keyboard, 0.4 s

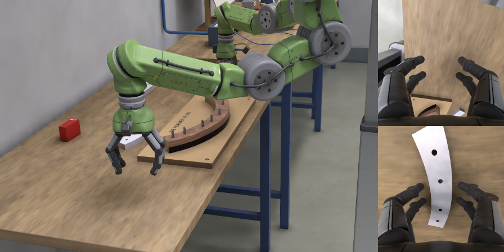R 115 689 2174, 0 100 0, -35 0 -94, 66, tips 18 -41 147, 18 41 146, -18 41 146, -18 -41 147. L -147 594 1244, 0 100 0, -99 0 13, 66, tips 19 41 147, 18 -41 146, -18 -40 146, -18 41 146. Base. Camera 710, -2 37 93, 100 5 0

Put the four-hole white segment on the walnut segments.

R> f2 x21 thumb 0 12 0 index 0 -13 0 middle 0 -12 0 ring 0 12 0
